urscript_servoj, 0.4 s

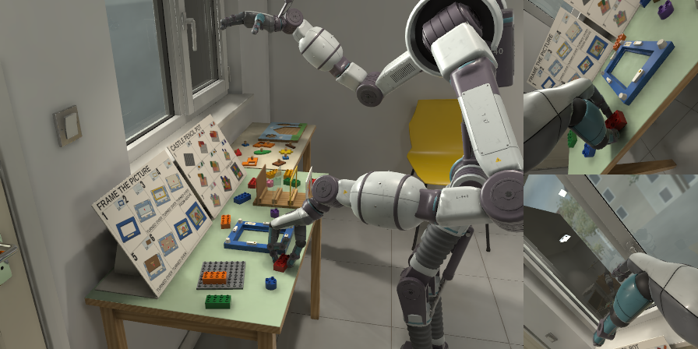R joints 54 20 -11 92 74 -55 43, 822 -79 1348, 7 98 -21, 98 -3 19, 119, tips 21 -14 152, 30 130 154, 6 130 155. L joints -28 39 11 120 5 -51 20, 367 515 762, 2 34 -94, -100 -4 -3, 12, tips 21 -34 153, 24 -80 155, 9 -54 85. Torso joints 558. Camera -133 1556 1510, 44 -81 -38, -89 -46 -3
servoj([0.9501, 0.3521, -0.1948, 1.6104, 1.2936, -0.9601, 0.7514]) # right
rq_move(0) # right
set_thumb([0.021, -0.014, 0.152]) # right
set_index([0.030, 0.130, 0.154]) # right
set_middle([0.006, 0.130, 0.155]) # right
servoj([-0.4934, 0.6726, 0.1902, 2.1023, 0.0918, -0.8887, 0.3517]) # left
rq_move(229) # left
set_thumb([0.021, -0.034, 0.153]) # left
set_index([0.024, -0.080, 0.155]) # left
set_middle([0.009, -0.054, 0.085]) # left
set_torso([0.558])

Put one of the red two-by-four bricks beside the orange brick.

servoj([0.9504, 0.3520, -0.1952, 1.6095, 1.2936, -0.9603, 0.7510]) # right
servoj([-0.4799, 0.6862, 0.2179, 2.1368, 0.1176, -0.9560, 0.3617]) # left
rq_move(254) # left
set_thumb([0.024, -0.053, 0.148]) # left
set_index([0.026, -0.061, 0.149]) # left
set_middle([0.009, -0.054, 0.080]) # left
